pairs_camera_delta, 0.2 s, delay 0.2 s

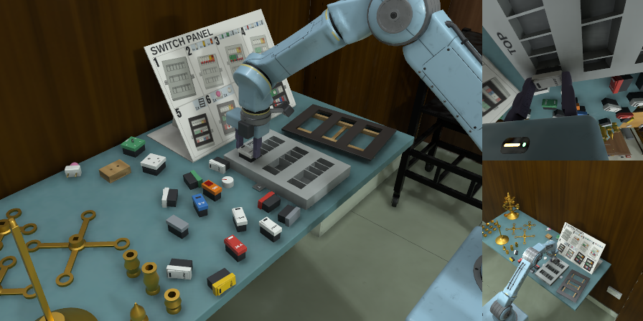R 33 -21 1085, 0 82 57, 73 39 -56, 43. Camera 1475, 0 -82 -57

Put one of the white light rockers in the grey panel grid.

position x=+0 y=+20 z=+14 rotation rx=-0.3 ry=+0.1 rz=-0.2 grip=-10
